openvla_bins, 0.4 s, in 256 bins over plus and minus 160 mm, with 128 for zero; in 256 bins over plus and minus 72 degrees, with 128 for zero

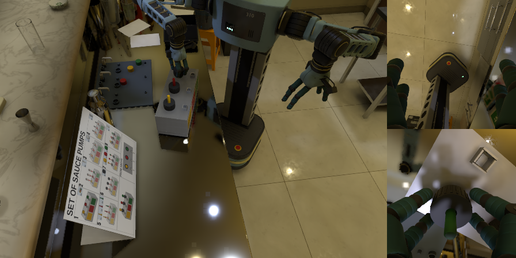R -70 -280 1262, 1 60 80, 44 72 -54, 43, tips 19 -30 131, 19 30 131, -19 30 131, -19 -30 131. L 382 -105 910, 0 60 80, -96 22 -16, 112, tips 19 66 131, 19 -66 131, -19 -66 131, -19 66 131. Base. Camera 1000, 0 -60 -80

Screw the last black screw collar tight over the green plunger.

128 128 128 128 138 141 74 128 133 128 128 123 128 128 122 128 128 134 128 128 128 128 128 128 128 255 128 128 128 128 128 128 128 128 128 128 128 128 128 128 128
